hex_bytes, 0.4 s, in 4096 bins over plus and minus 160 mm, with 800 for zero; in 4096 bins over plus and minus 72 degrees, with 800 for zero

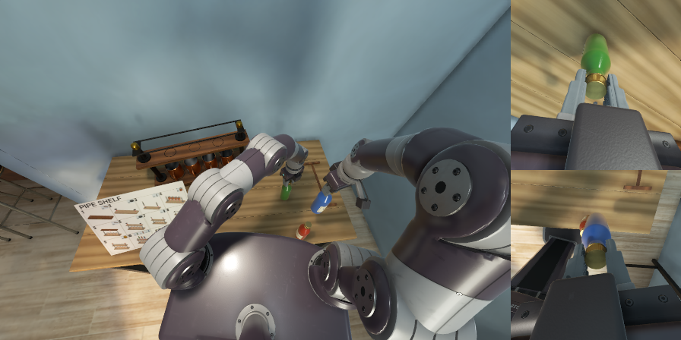R 249 558 282, -4 99 11, 94 0 35, 27. L 159 786 440, 0 100 0, -85 0 -52, 27. Base. Camera 957, 0 84 54, 100 0 0

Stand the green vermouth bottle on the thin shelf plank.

800800800800800800D807AE8685A9805809764D61800800800
